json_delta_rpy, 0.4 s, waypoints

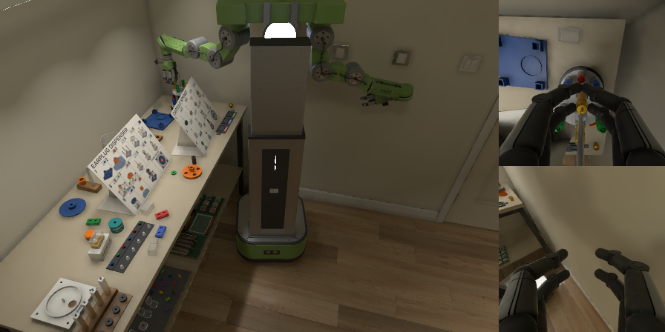R 264 -546 160, 67 51 -54, 60 -80 0, 40, tips 18 -28 147, 18 28 146, -18 28 146, -18 -28 147. L 470 632 180, 0 0 -100, 97 -26 0, 0, tips 18 6 146, 18 -7 146, -18 -16 147, -18 16 147. Base. Camera -1520 101 1150, 77 2 -64, 1 -100 -1

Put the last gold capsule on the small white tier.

{"right": {"position": {"x": -0.1, "y": -0.1, "z": 0.0}, "thumb": {"thumb_x": 0.0, "thumb_y": 0.5, "thumb_z": 0.2}, "index": {"index_x": 0.0, "index_y": 0.5, "index_z": -0.1}, "middle": {"middle_x": 0.0, "middle_y": 0.2, "middle_z": 0.1}, "ring": {"ring_x": 0.0, "ring_y": 0.0, "ring_z": -0.5}}, "left": {"position": {"x": -1.4, "y": -0.3, "z": 0.4}, "rotation": {"roll": 0.1, "pitch": -0.2, "yaw": 0.2}, "thumb": {"thumb_x": 0.0, "thumb_y": -2.0, "thumb_z": -0.9}, "index": {"index_x": 0.0, "index_y": 3.4, "index_z": -1.6}, "middle": {"middle_x": 0.0, "middle_y": 5.3, "middle_z": -1.9}, "ring": {"ring_x": 0.0, "ring_y": -5.3, "ring_z": -1.6}}, "base": {"forward": -0.1, "left": 0.0, "turn_left": 0.0}}
